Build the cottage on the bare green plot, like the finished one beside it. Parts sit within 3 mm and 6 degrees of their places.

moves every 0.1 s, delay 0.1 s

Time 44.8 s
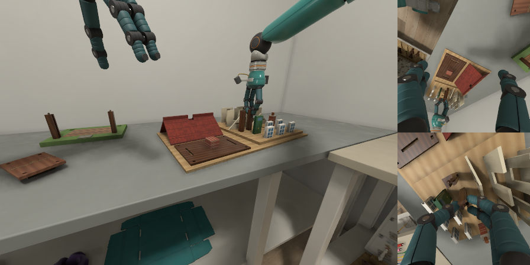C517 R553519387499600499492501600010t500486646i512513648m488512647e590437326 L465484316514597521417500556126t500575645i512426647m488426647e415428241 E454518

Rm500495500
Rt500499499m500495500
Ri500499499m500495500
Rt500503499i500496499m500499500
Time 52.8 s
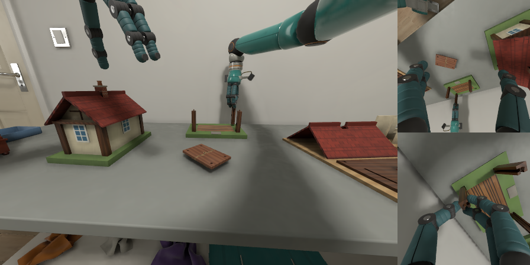C517 R538516409499600495449496414005t500487645i512513647m488505645e570461344 L465484316514597521417500556126t500575645i512426647m488426647e415428241 E454518

hold
hold
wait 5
R501500500
hold
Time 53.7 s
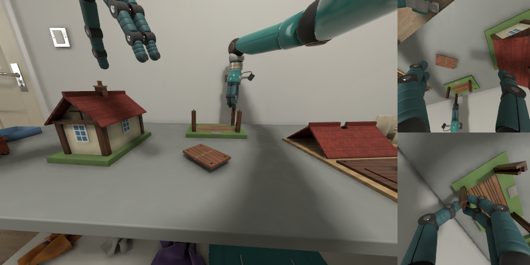C517 R538515409499600495449496414005t500487645i512513647m488505645e570461344 L465484316514597521417500556126t500575645i512426647m488426647e415428241 E454518

hold
hold
R500500499499499500500
R500501499499499499500
hold
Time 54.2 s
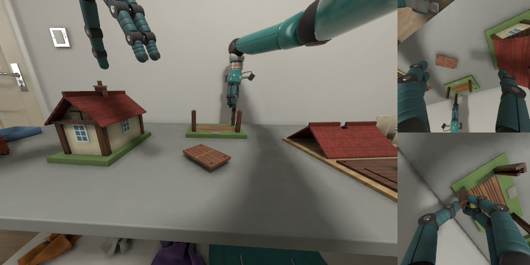C517 R538515409500600495450495414005t500487645i512513647m488505645e570461344 L465484316514597521417500556126t500575645i512426647m488426647e415428241 E454518

hold
hold
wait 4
R499500499501499500500
R499501499
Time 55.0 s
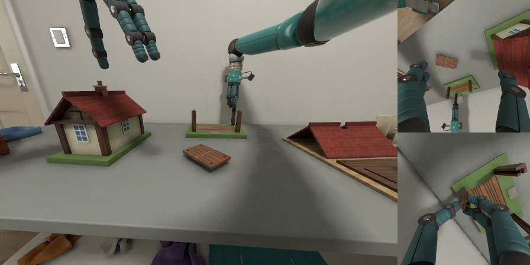C517 R538516409500600495450496413005t500487645i512513647m488505645e570461344 L465484316514597521417500556126t500575645i512426647m488426647e415428241 E454518

R500503499501499500500t500504499i500492497
R500504500
R500504500
R500505500
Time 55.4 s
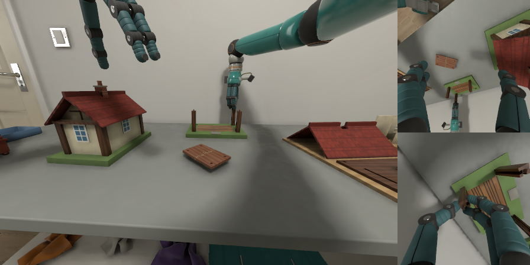C517 R538517409500600496451497413005t500487646i512513647m488505645e571461344 L465484316514597521417500556126t500575645i512426647m488426647e415428241 E454518

R500506500
R500508500
hold
hold
